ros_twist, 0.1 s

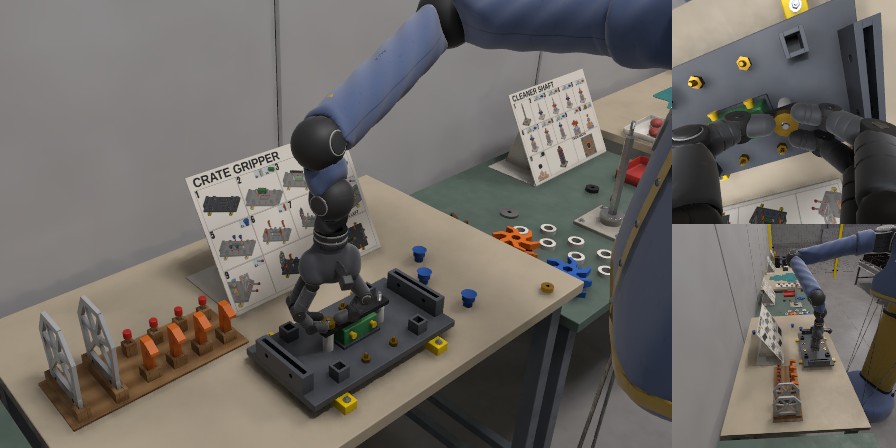R 615 -175 91, 1 0 -100, 80 60 1, 14, tips 0 -20 158, 15 16 160, -15 16 160. Base. Camera 273 826 919, 27 -82 -50, -95 -32 1

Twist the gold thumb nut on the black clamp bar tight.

twist: {linear: {x: 0.000, y: 0.000, z: 0.000}, angular: {x: 0.03, y: 0.00, z: -1.78}}
gripper: {position: 0.000}
thumb: {thumb_x: 0.000, thumb_y: 0.000, thumb_z: 0.000}
index: {index_x: 0.000, index_y: 0.000, index_z: 0.000}
middle: {middle_x: 0.000, middle_y: 0.000, middle_z: 0.000}
cmd_vel: {linear: {x: 0.000, y: 0.000}, angular: {z: 0.00}}
